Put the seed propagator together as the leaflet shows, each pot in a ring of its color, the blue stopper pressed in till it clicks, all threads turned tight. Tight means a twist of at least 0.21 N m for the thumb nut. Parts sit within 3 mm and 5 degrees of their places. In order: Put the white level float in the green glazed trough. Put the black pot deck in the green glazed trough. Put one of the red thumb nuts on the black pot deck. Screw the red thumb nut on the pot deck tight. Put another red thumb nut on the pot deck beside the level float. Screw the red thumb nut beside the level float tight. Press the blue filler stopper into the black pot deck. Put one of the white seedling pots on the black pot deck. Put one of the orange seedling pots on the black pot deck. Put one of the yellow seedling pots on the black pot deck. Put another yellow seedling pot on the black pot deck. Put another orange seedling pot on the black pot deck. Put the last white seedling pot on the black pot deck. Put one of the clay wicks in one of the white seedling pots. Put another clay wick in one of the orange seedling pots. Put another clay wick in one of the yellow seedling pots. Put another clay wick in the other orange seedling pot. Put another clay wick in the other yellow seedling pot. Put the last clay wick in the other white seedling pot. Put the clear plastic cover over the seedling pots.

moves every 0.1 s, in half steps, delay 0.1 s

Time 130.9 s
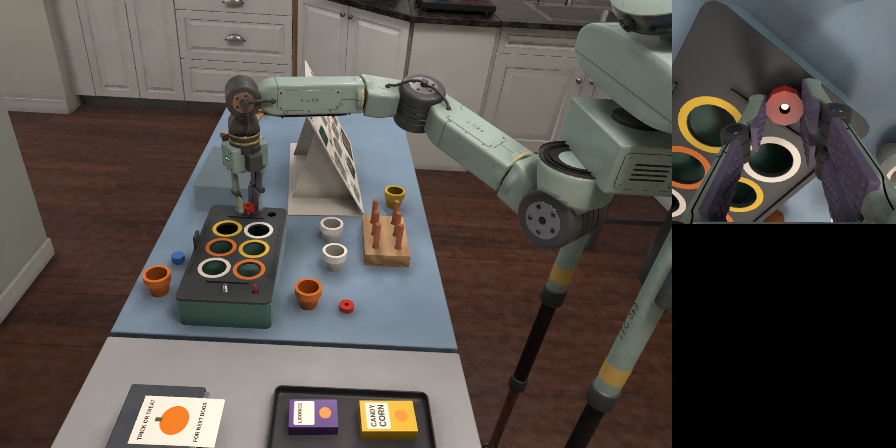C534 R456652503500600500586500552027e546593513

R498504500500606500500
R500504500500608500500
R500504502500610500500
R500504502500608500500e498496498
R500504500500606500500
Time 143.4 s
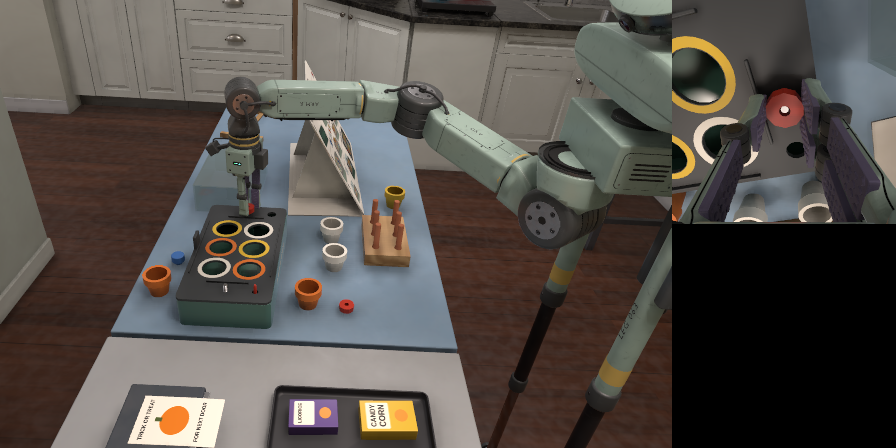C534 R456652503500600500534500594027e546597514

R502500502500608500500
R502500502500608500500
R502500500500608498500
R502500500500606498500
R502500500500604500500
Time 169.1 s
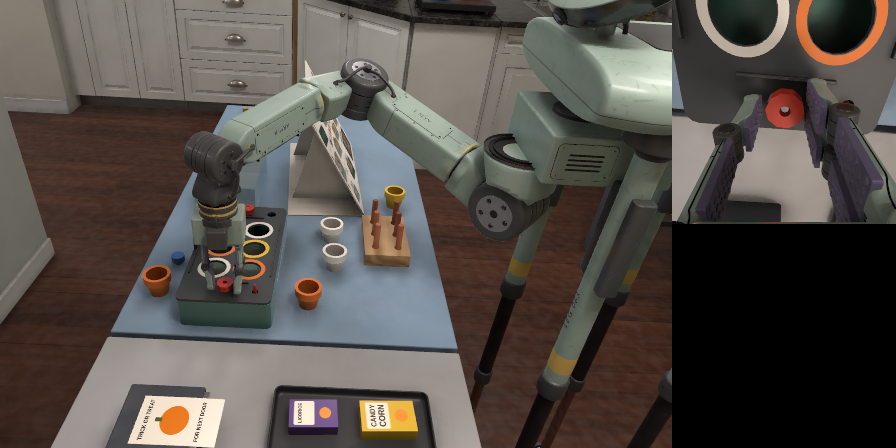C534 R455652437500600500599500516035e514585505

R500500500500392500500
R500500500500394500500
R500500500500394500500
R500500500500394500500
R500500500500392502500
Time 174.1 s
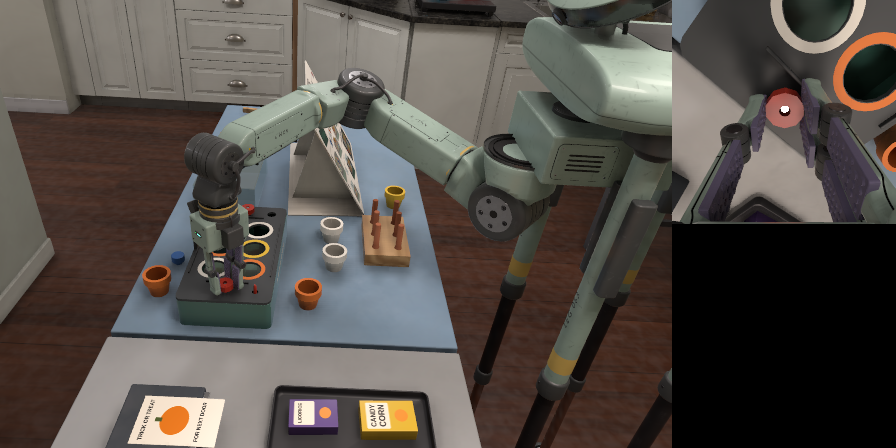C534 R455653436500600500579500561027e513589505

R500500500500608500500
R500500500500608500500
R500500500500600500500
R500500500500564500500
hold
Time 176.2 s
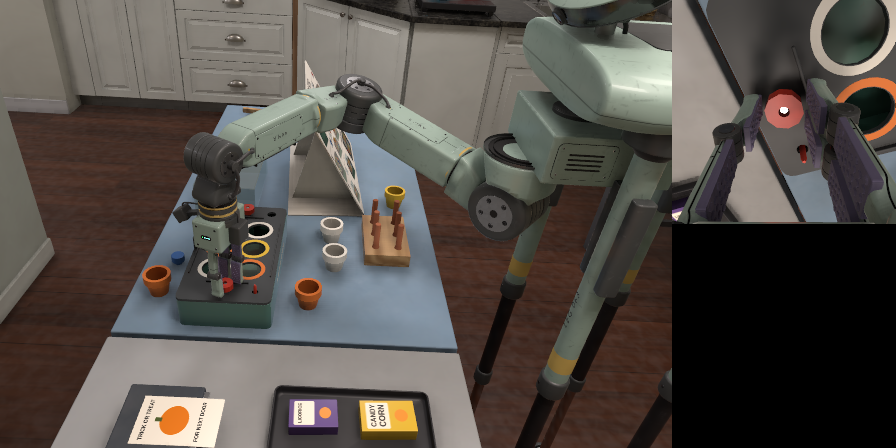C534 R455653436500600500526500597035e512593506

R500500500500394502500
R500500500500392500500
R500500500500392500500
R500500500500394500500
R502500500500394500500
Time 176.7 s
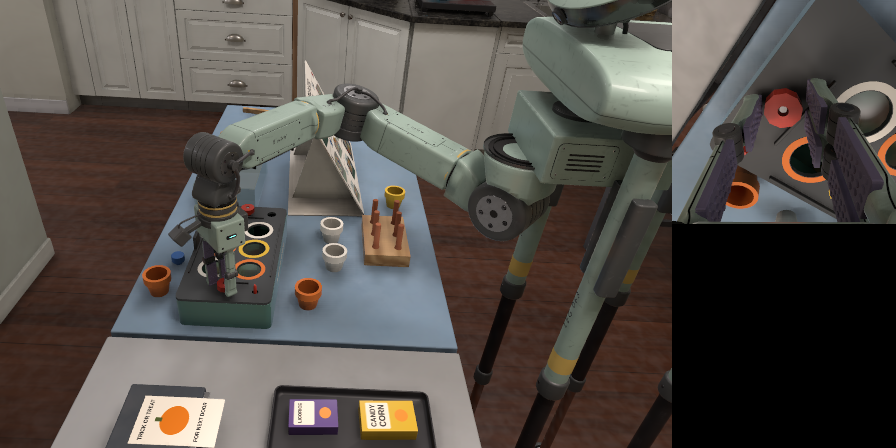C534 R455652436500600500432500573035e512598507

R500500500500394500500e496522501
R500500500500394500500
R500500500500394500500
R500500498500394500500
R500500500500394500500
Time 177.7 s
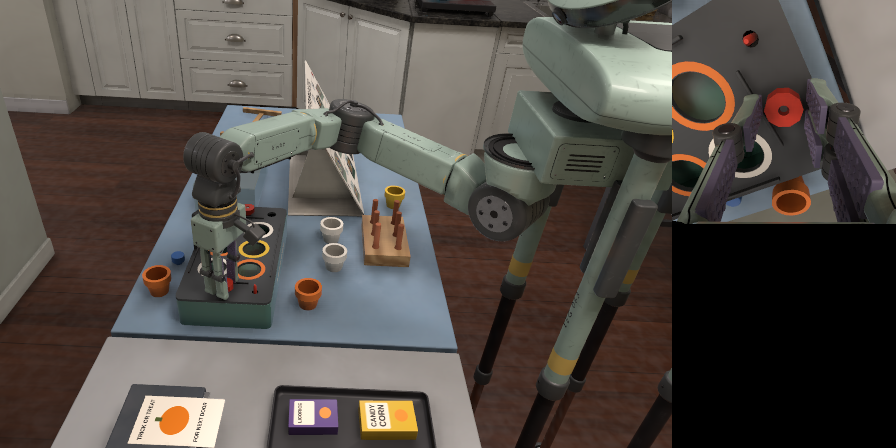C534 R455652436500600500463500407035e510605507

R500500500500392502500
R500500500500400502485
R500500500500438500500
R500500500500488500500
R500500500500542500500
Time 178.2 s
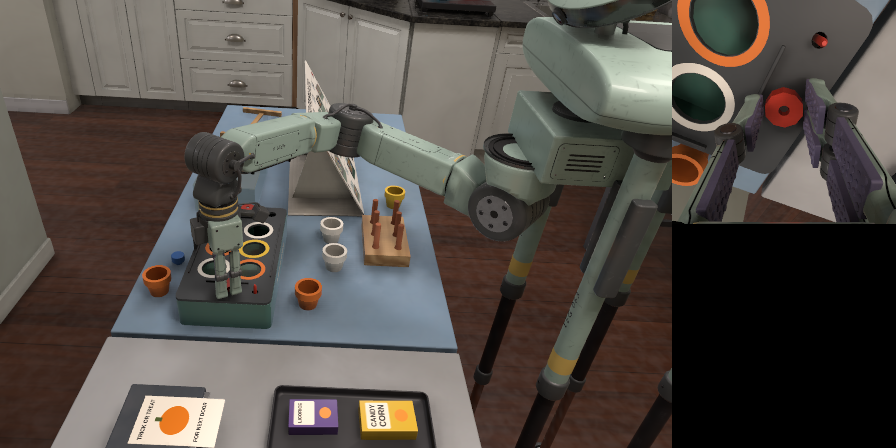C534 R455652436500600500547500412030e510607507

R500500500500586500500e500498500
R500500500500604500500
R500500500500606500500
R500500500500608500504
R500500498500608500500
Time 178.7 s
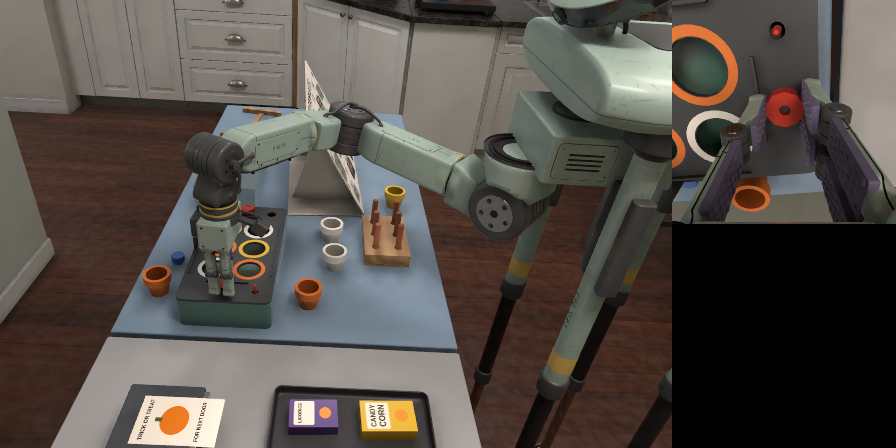C534 R455652437500600500477500403027e510606507

R500500498500606500500
R500500498500608500500
R500500498500606500500
R498500500500604500500e502494502
R498500500500608500500
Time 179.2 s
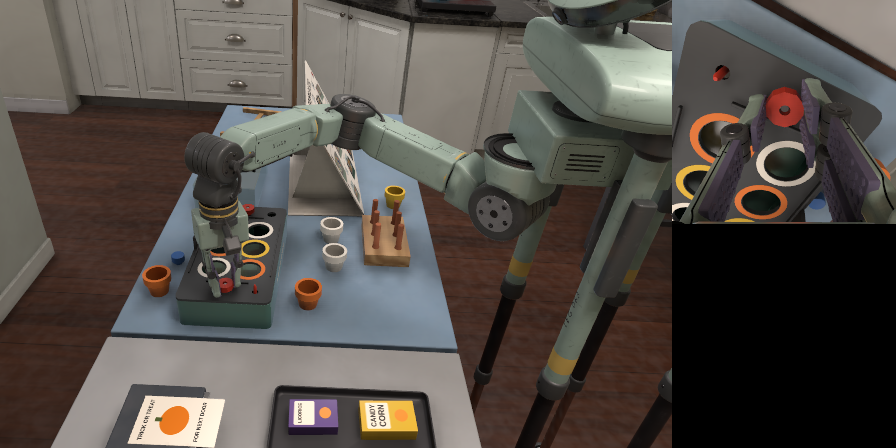C534 R455652437500600500406500467027e511602507

R498500498500606500500
R498500498500606500500
R498500500500606500500
R498500500500606500500
R498500500500608500500
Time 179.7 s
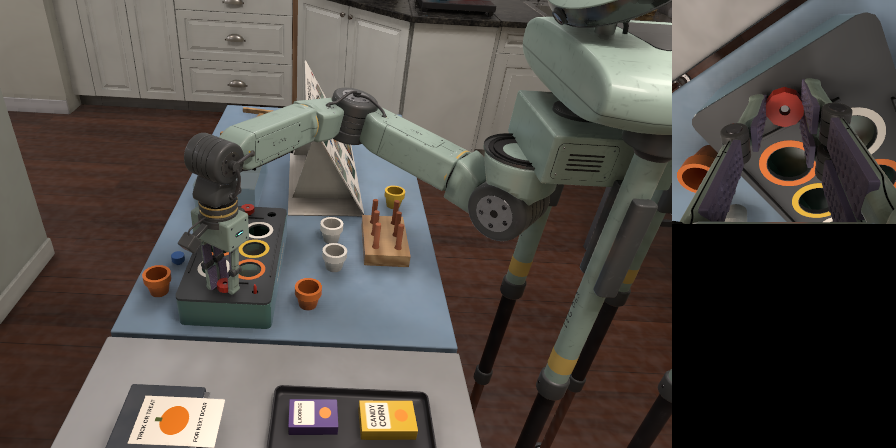C534 R455652436500600500422500562027e511599507

R498500500500608500500
R498500500500608500500e504488501
R498500500500608500500
R498500500500606500500
R498500502500608500500
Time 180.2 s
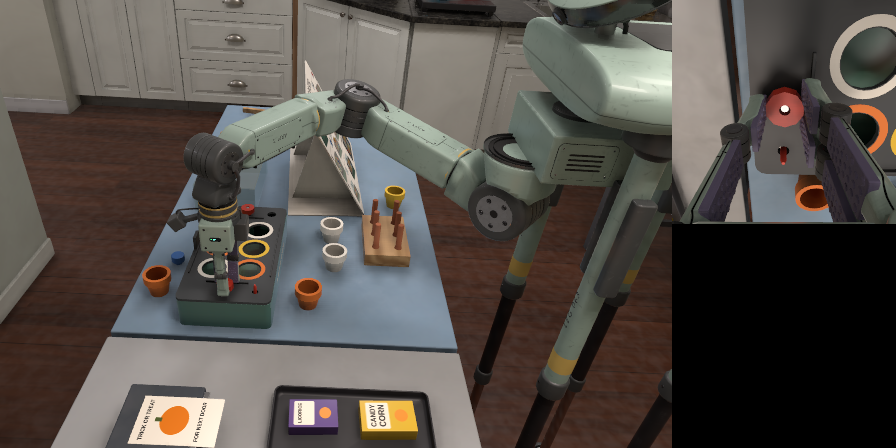C534 R455653436500600500510500599027e512595506

R500500502500608500500
R500500502500610500500
R500500502502608500500
R500500502502606500500e505480497
R500500502500606500500
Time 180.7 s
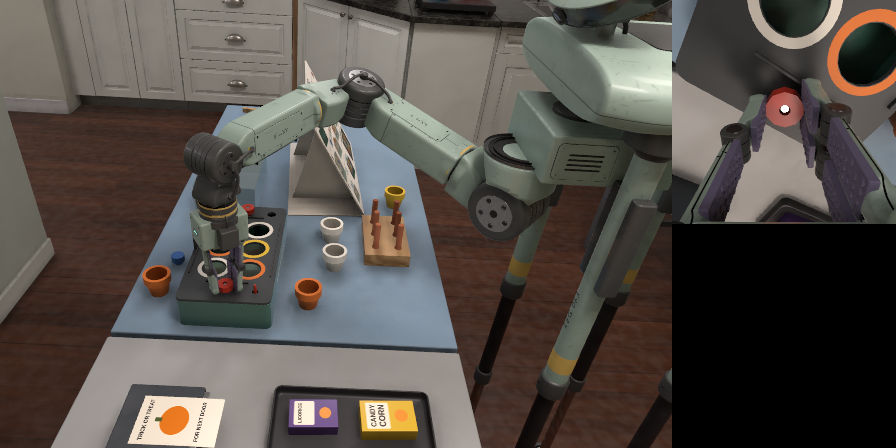C534 R455653436500600500590500544027e513588505

R500500500500608500500
R500500500502600500500
R500500500502562500500
hold
R500500500500502500500
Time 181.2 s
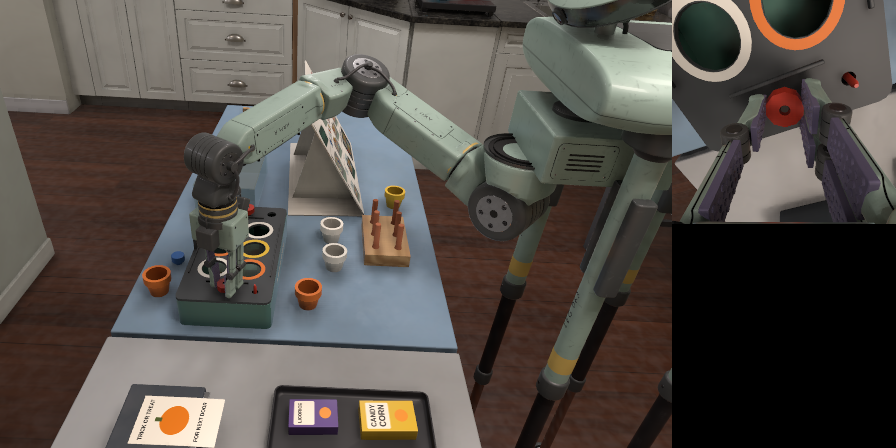C534 R455653436500600500591500460027e515582503

hold
R500500500500500500510
R500500500500500500508
R500500500500490500500
R500500500500454500500
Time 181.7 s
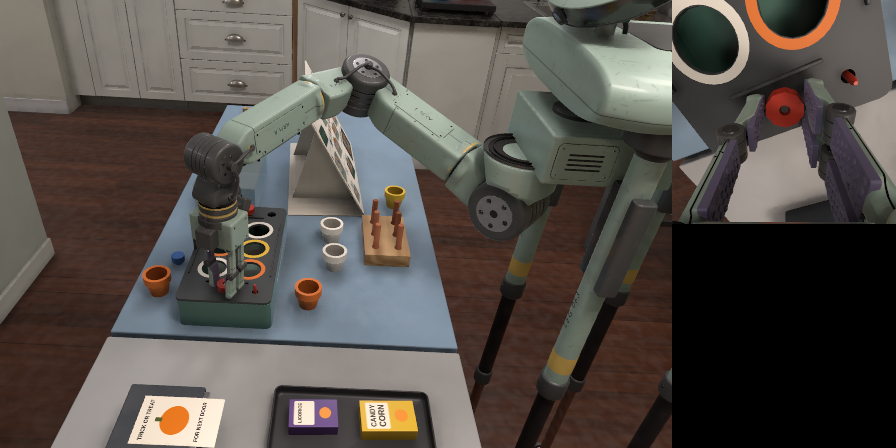C534 R455653436500600500591500458034e515582503

R500500500500414500500
R500500500500398500500
R500500500500394500500
R500500500500394500500
R500500500500392500500e496530509
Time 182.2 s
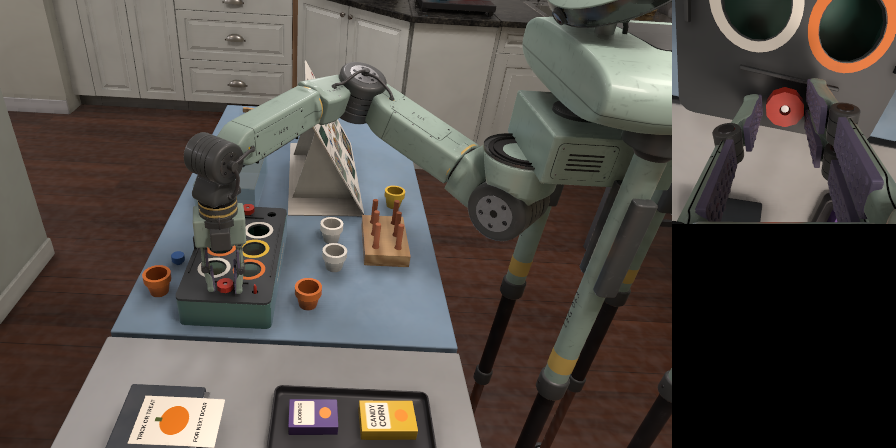C534 R455653436500600500595500530035e514587505

R500500500500392500500
R502502500500392500500
R500500500500392500500
R500500500500394500500
R500500500500392500500
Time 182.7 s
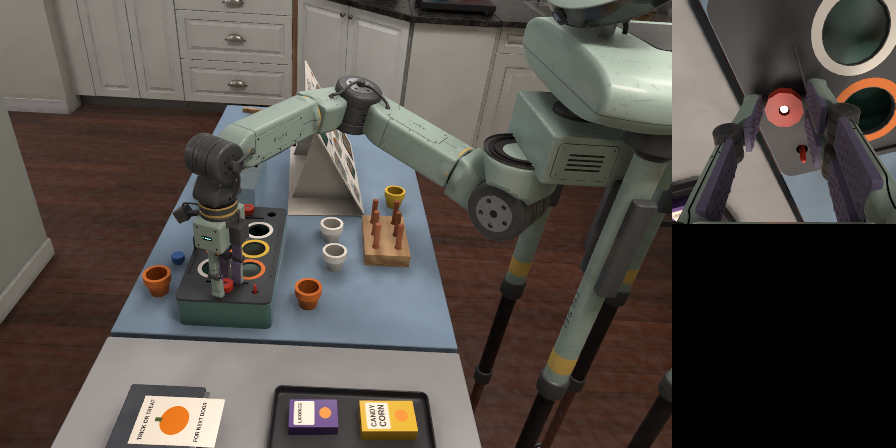C534 R455653436500600500525500597035e512594506

R500500500500394500500
R500500500500396500500
R500500500500396500500
R500500500500394500500
R500500500500392500500
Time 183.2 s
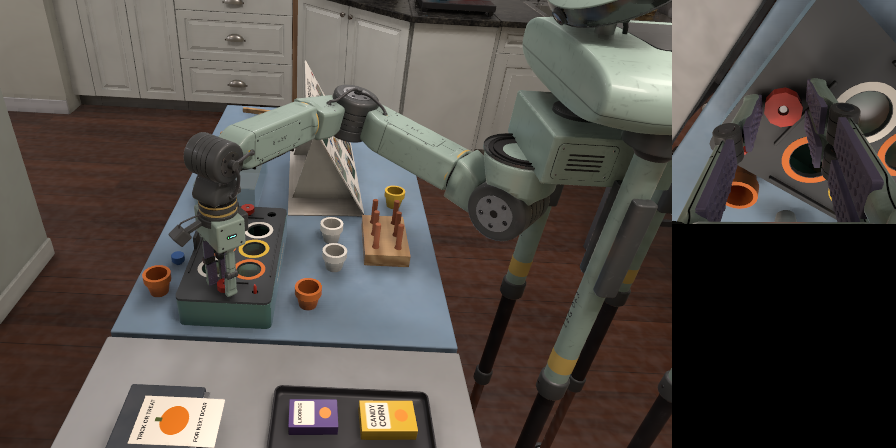C534 R455652436500600500431500573035e511598507

R500500500500392500500
R500500500500392500500
R500500500500392500500
R500500500500394500500
R500500498500392500500e496520499
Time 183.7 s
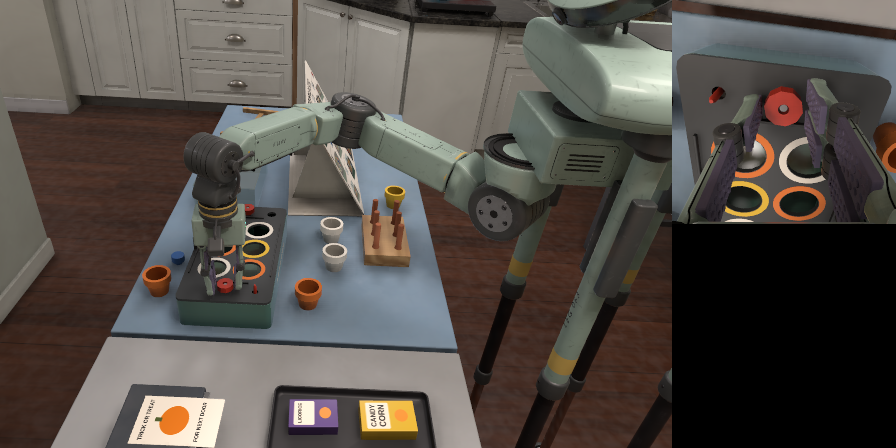C534 R455652437500600500402500481035e511602507

R500500500500394500500
R500500500500394500500
R500500500500394500500
R500500500500392500500
R500500500500394500500
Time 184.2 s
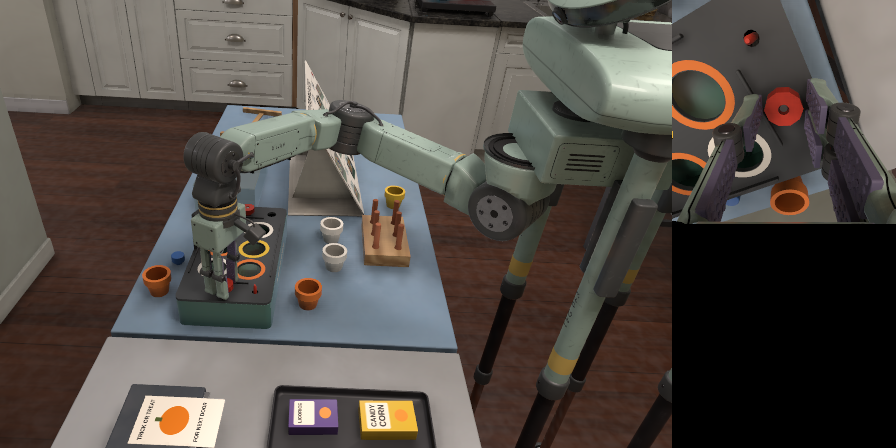C534 R455652436500600500464500407035e510606507

R500500500500394500500
R500500500500402500485
R500500500500438500500
R500500500500488500500
R500500500500542500500e507474505
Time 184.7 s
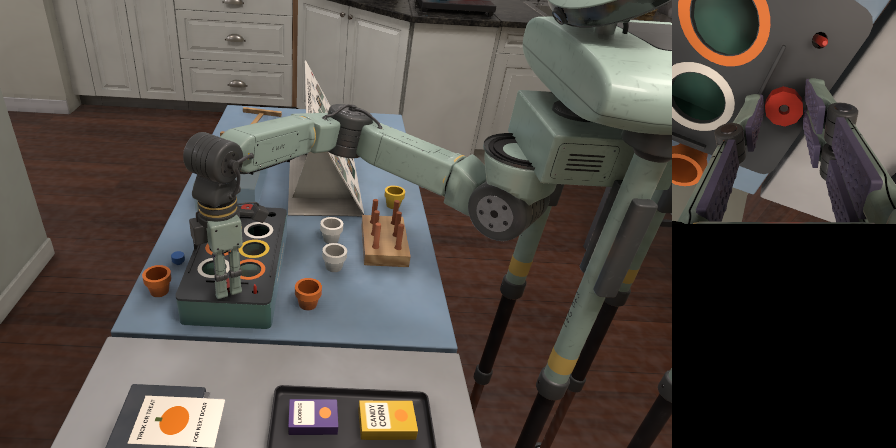C534 R455652436500600500548500412030e510607506

R500500500500586500500
R500500500500604500500
R500500500500608500500
R500500500500606500504
R500500498500608500500
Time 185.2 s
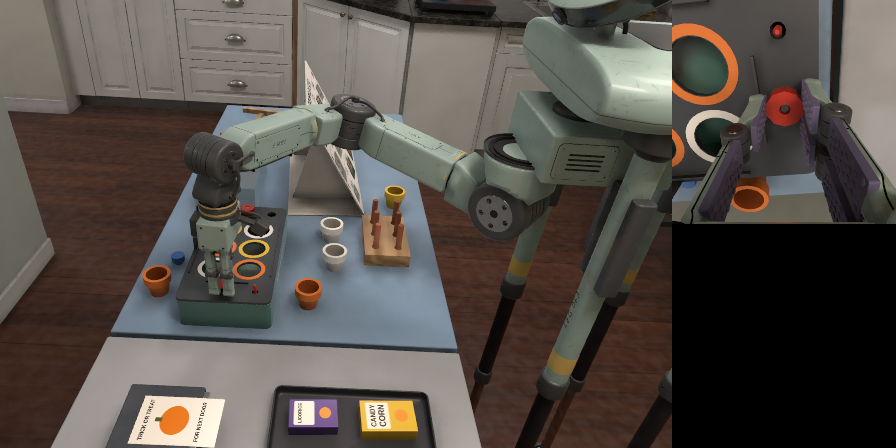C534 R455652437500600500478500402027e511602507

R500500498500608500500
R500500498500608500500
R500500498500606500500
R500500498500606500500
R498500500500606500500
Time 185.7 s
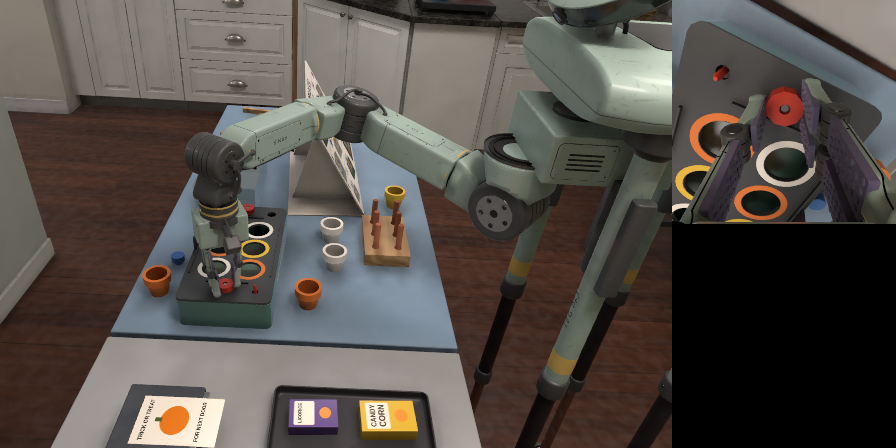C534 R455652437500600500406500467027e512598507

R498500500500608500500
R498500500500608500500
R498500500500606500500e499492496
R498500500500608500500
R498500500500606500500
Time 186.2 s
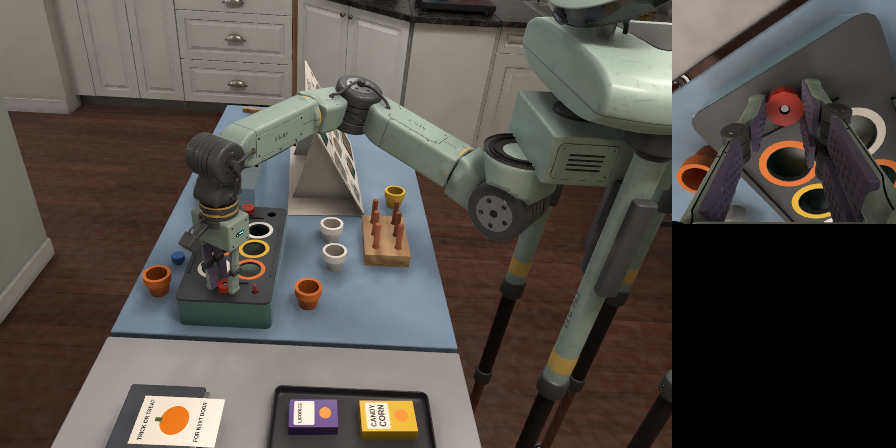C534 R455652436500600500422500562027e513593506

R498500500500606500500
R498500500500610500500
R498500500500606500500
R498500500500608500500
R498500502500606500500
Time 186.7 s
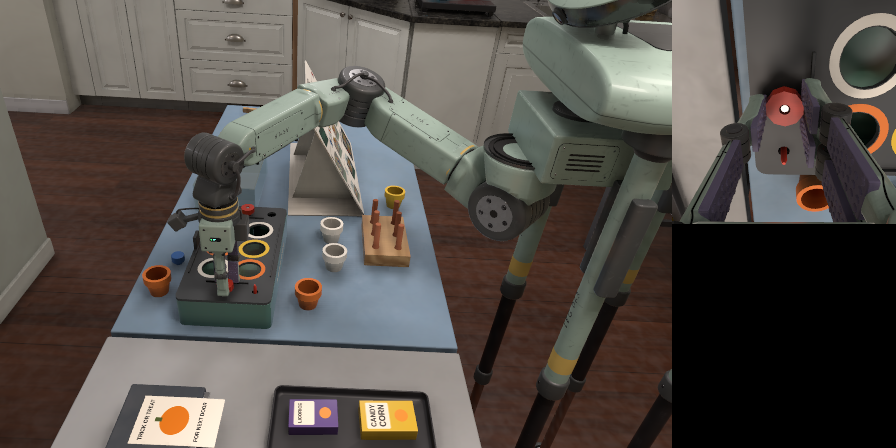C534 R455652436500600500511500599027e514588505

R498500502500608500500e504488497
R500500502500606500500e498508502
R500500502500606500500e496512503
R500500502500606500500
R500500502500608500500
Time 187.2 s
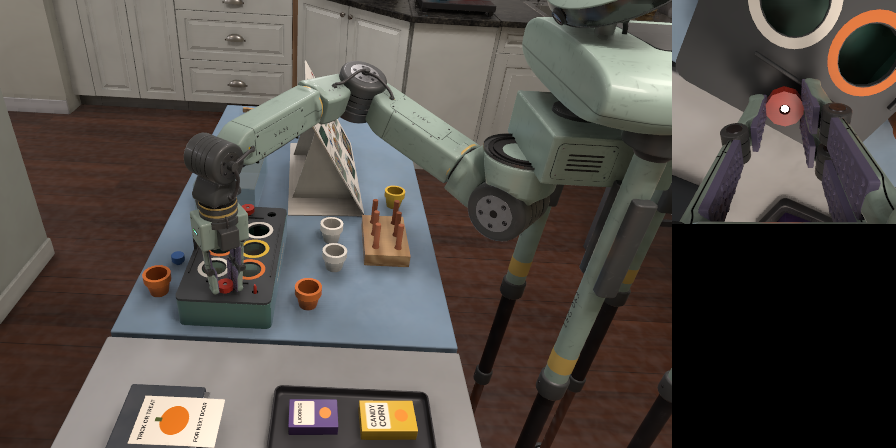C534 R455653436500600500590500544027e514586505

R500500500500606500500
R500500500500602500500e505478493
R500500500500562500500
hold
hold
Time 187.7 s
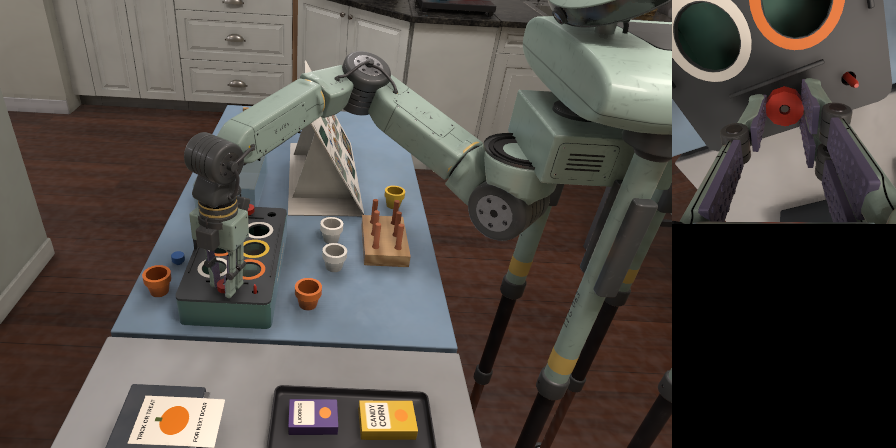C534 R455653436500600500591500460027e515581503

R500500500500500500500
R500500500500500500510
R500500500500500500508
R500500500500492500500
R500500500500454500500
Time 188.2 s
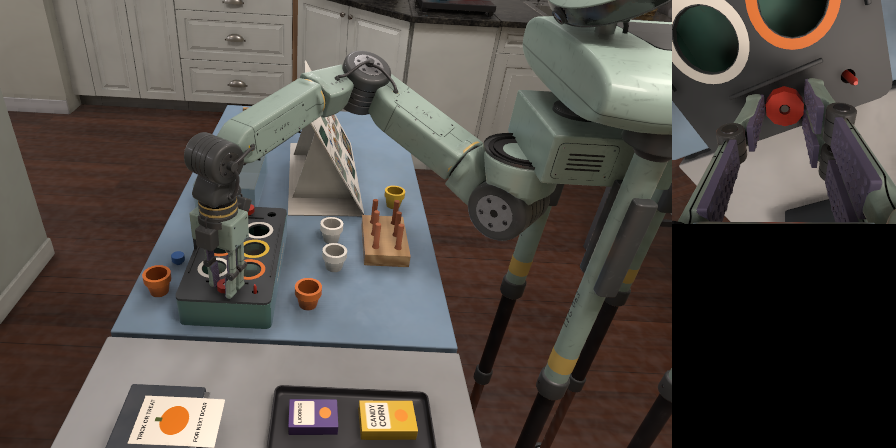C534 R455653436500600500591500459035e515581503

R500500500500416500500
R500500500500398500500
R500500500500396500500
R500500500500392500500
R500500500500394500500
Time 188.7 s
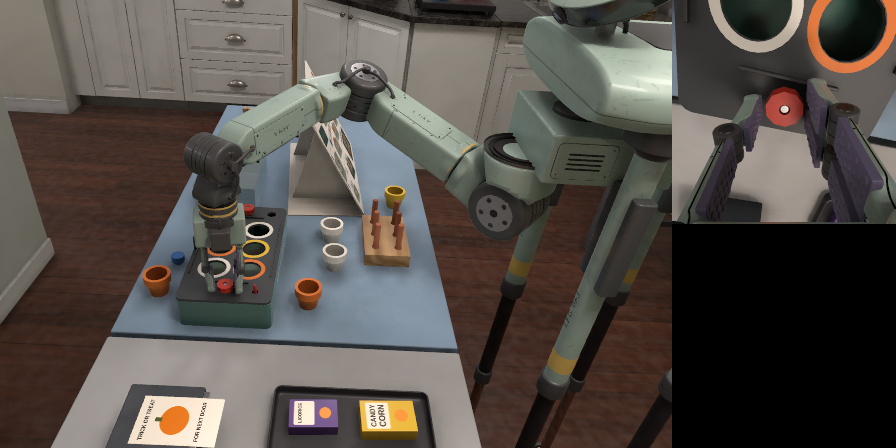C534 R455652436500600500592500539035e514587505

R500500500500394500500
R500500500500394502500
R500502500500396500500
R500500500500396500500
R500500500500394500500
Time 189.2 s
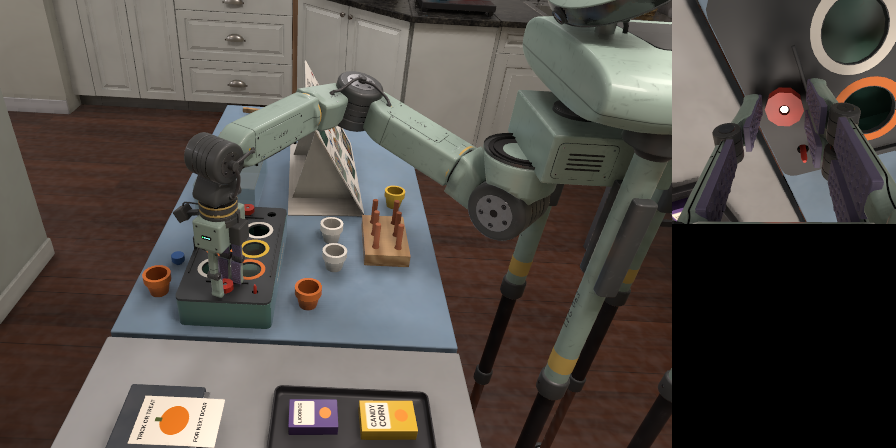C534 R455653436500600500527500596035e513592506

R502500500500396500500e494524501
R500500500500392500500
R500502500500394500500
R500500500500396500500
R500500500500394500500
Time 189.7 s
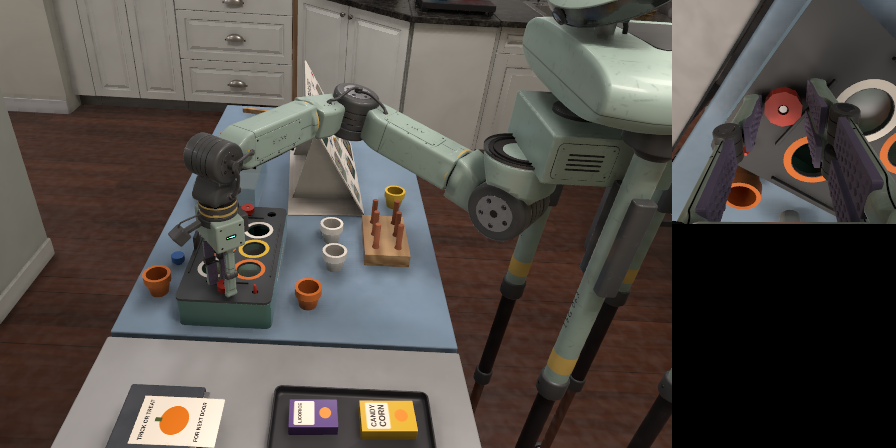C534 R455653436500600500434500575035e512597507

R500500500500394500500
R500500500500394500500
R500500500500394500500
R500500500500396500500
R500500500500394500500
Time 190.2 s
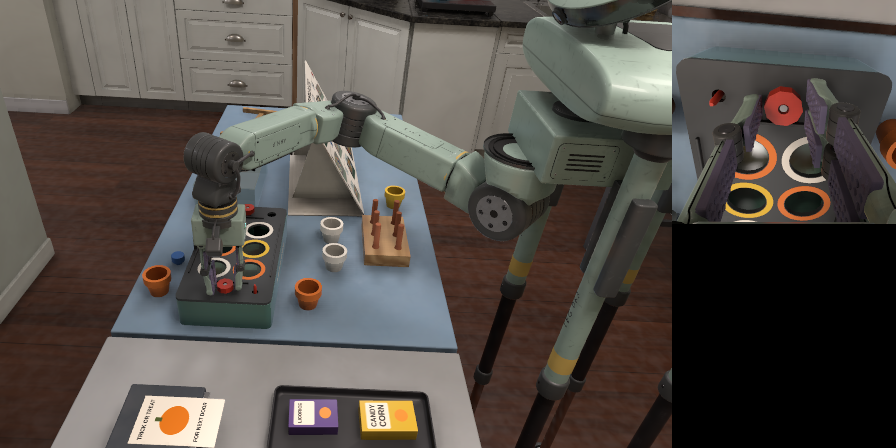C534 R455652437500600500401500485035e511601507

R500500498500404500485
R500500498500440500500
R500500500500486500500
R500500500500542502500
R498500500500584502500e502494502
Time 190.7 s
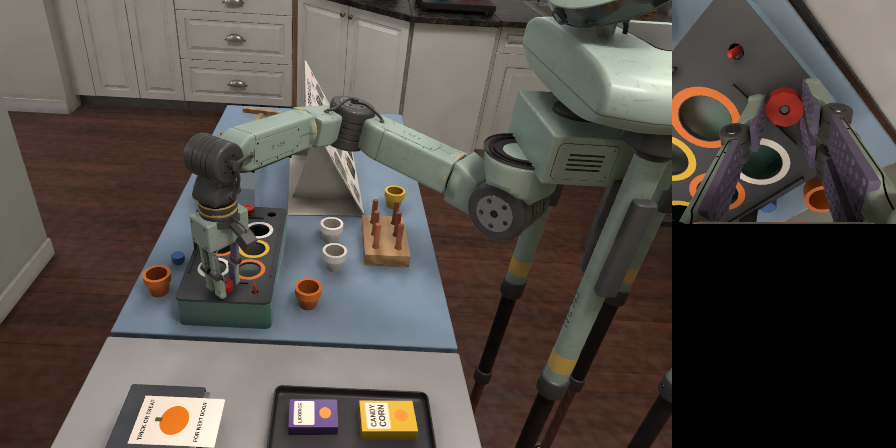C534 R455653436500600500431500428027e510603507

R498500500500602500500
R498500500500606500500
R498500500500604500504
R498500500500608500500
R498500500500606500500
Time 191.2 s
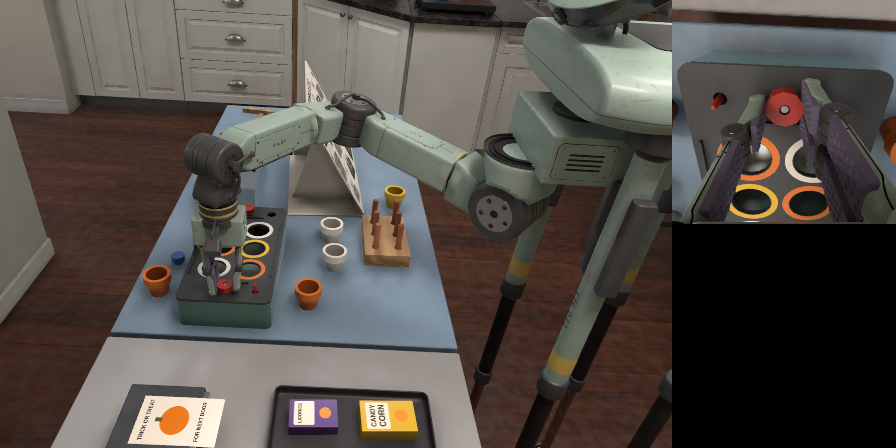C534 R455653436500600500400500508027e511600507

R498500500500606500500
R498500500500606500500e502488500
R498500500500608500500
R498500502500606500500
R500500502500608500500
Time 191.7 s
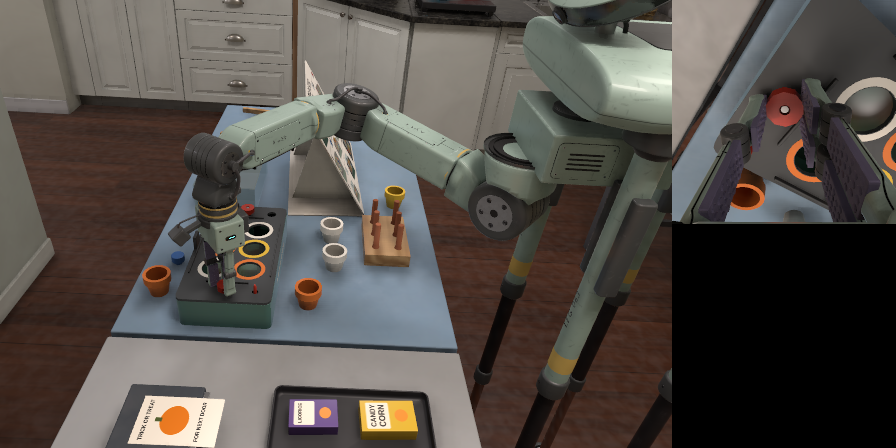C534 R455653436500600500452500588027e512597507

R500500502500606500500
R500500502500604500500
R500500500502588500500
R500500500502572500500
R500500500500556500500
